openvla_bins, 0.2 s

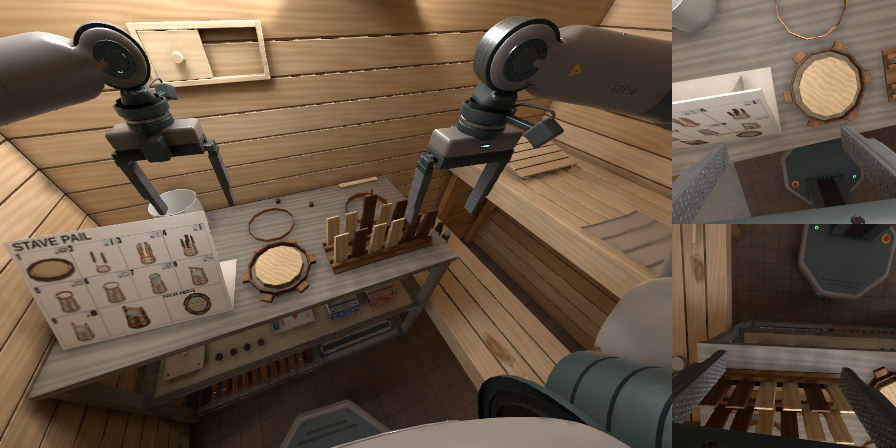R 219 -26 461, 0 71 70, -97 17 -17, 128. L -303 -46 488, 0 71 70, 97 -17 17, 128. Base. Camera 1508, 0 -71 -71

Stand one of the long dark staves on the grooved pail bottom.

128 128 128 128 128 128 255 128 128 128 128 128 128 255 156 107 140
